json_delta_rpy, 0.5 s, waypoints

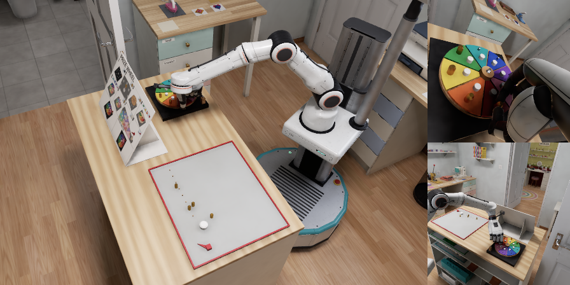R 422 -519 45, -5 -3 -100, -86 -50 6, 0, tips 24 50 152, 27 79 156, 9 64 89, -15 61 80, -31 60 73. Base. Camera 1360 394 1267, -52 -40 -75, -65 75 5

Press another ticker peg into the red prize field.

{"arm": {"position": {"x": 0.0, "y": -0.7, "z": 10.5}, "rotation": {"roll": 0.3, "pitch": 0.3, "yaw": 0.1}, "grip": 0.12, "thumb": {"thumb_x": -0.2, "thumb_y": -13.5, "thumb_z": 1.1}, "index": {"index_x": -2.9, "index_y": 16.3, "index_z": -0.3}, "middle": {"middle_x": 0.0, "middle_y": -1.0, "middle_z": 8.0}, "ring": {"ring_x": 0.0, "ring_y": -2.0, "ring_z": 6.0}, "little": {"little_x": 0.0, "little_y": 0.0, "little_z": 4.0}}}
